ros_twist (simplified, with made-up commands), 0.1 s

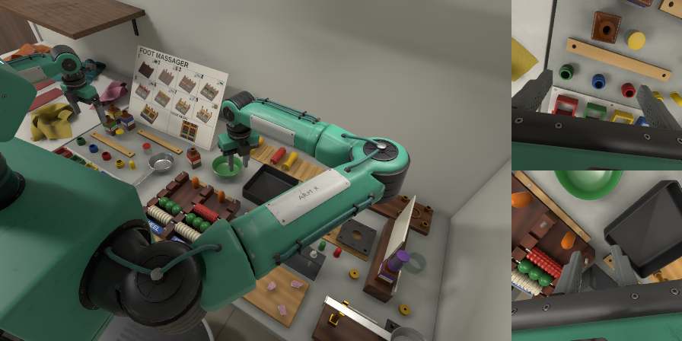R 530 -141 146, -1 0 -100, 75 -66 -1, 38. L 534 456 127, 0 0 -100, 0 -100 0, 110. Base. Camera -32 -397 780, 65 23 -73, 39 -92 6

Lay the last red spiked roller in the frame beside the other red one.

right_twist: {linear: {x: 0.263, y: -0.073, z: 0.002}, angular: {x: 0.03, y: -0.01, z: -1.09}}
right_gripper: {position: 0.038}
left_twist: {linear: {x: 0.000, y: 0.000, z: 0.000}, angular: {x: 0.00, y: 0.00, z: 0.00}}
left_gripper: {position: 0.110}
cmd_vel: {linear: {x: 0.000, y: 0.000}, angular: {z: 0.00}}
